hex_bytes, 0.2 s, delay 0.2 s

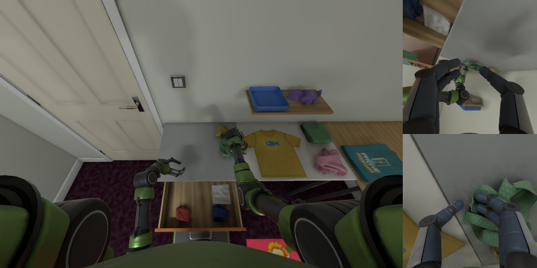R 254 874 436, 0 100 0, -98 0 21, 22, tips 0 -20 145, 12 19 146, -12 19 147. L -123 756 295, 69 67 27, -46 13 88, 34, tips 0 26 146, 12 -25 147, -12 -25 147. Base. Head 0 55. Camera 1693, 0 82 57, 100 0 0

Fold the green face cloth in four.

7FE7FA803800800800D2F800800800800800800800800800800800800800800800BB2800800800800800800800800800800800800800800
